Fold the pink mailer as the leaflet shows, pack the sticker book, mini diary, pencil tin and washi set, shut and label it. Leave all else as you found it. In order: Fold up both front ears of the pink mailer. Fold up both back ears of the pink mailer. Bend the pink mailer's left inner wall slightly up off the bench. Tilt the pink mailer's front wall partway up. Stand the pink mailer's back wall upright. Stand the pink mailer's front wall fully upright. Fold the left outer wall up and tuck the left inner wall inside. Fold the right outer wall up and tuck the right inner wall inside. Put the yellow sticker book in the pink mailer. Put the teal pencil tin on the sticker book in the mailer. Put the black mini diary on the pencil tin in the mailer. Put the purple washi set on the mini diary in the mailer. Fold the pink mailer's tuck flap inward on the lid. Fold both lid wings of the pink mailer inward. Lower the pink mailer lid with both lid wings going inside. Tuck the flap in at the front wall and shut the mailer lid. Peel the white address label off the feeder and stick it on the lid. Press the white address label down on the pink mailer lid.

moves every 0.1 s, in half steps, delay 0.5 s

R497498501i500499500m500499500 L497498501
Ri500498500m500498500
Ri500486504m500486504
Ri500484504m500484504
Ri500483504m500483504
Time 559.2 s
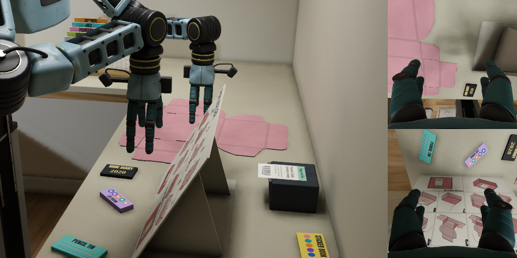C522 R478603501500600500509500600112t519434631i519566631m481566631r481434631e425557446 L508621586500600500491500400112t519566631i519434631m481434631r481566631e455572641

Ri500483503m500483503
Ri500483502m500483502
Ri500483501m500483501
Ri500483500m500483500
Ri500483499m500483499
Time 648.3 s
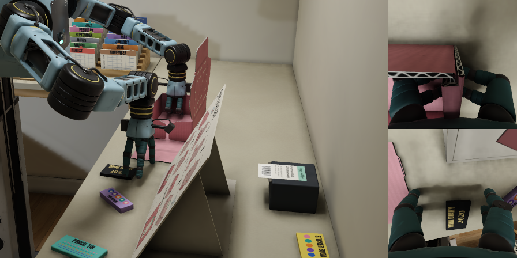C522 R468655568497599484481484403112t518434631i519565631m481566631r481435631e442583508 L490662680500600500519500598003t519509607i519490607m481490607r481509607e433589728

R508482547519500495500t500490497r500480493 L497506497
R508518543521500496500t500487495r500476490
R505552537517500496500t500484494r500473489
R506570536512500499500t500480492r500468487 Li500512490m500511490r500487489
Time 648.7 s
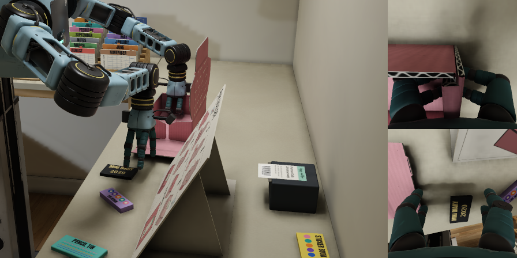C522 R468648571497599484481484403110t518439633i519565631m481566631r481442633e445581510 L490662680500600500519500598003t519509607i519490607m481490607r481509607e433589728

R505574537509500500500t500474490r500461484
R506564542t500466488r500453481
R508542547509498500500t501460486r500447477
R499496502500500500500t501461486i500497500m500497500r500445474 L499500502500500500500
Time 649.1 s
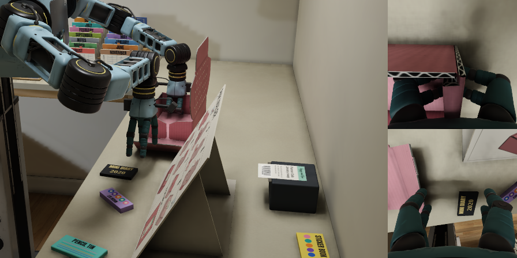C522 R470644577499600494480494402102t518447635i519565631m481566631r481451636e445581510 L490662681500600500519500598003t519510607i519491607m481491607r481510607e433589728

Rt500503500r500500498
Rt500516506i500498500m500493501r500519509
Rt500516507m500498500r500526513
Rt500509504
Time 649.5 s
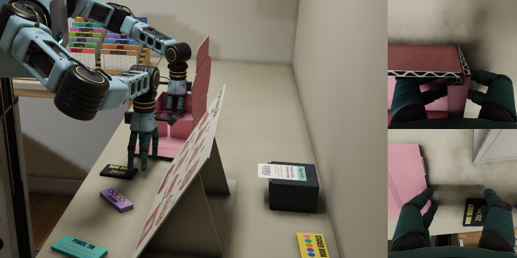C522 R471655581500600498480498402111t518438632i519566631m481566631r481440634e446586513 L490662681500600497519503598003t519511607i519492607m481492606r481511607e433589728

R499496497t500501502i500503500m500504500r500506504
R497482492496500500500 L497504501
R493462482490500502500 L498508499
R489462460484500502500
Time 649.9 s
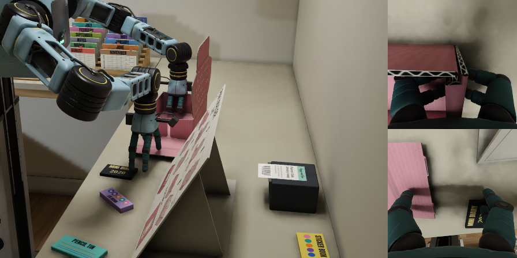C522 R470654579499600496480496402112t519431628i519563631m481563631r481424626e444585511 L491662683500600499519501598003t519510607i519491607m481491606r481510607e432588729

R485476439481500505500
R487508444483500504500
R491534466 L498508499
R498540495
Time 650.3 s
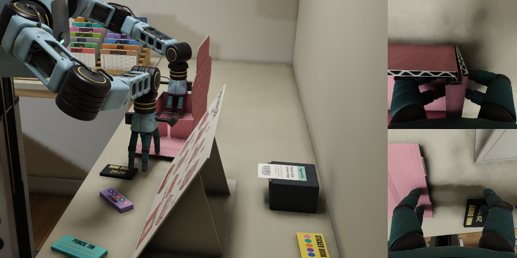C522 R470653579499600496480496402112t519435631i519565631m481565631r481434631e444584510 L491662683500600499519501598003t519510607i519491607m481491606r481510607e432588729

R502534516 Li500512489m500511490r500487490
R504522521498500499500
R503512519
R503486519
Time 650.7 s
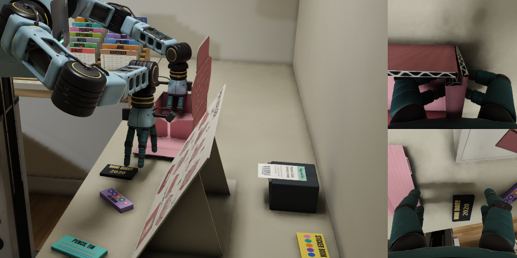C522 R468649570497599486480486403112t519434631i519566631m481566631r481433631e442582508 L491662683500600499519501598003t519510607i519491607m481491606r481510607e432588729

R503460523
R504444530
R505440537r500496498
R508452543505500498500t500498499r500494497
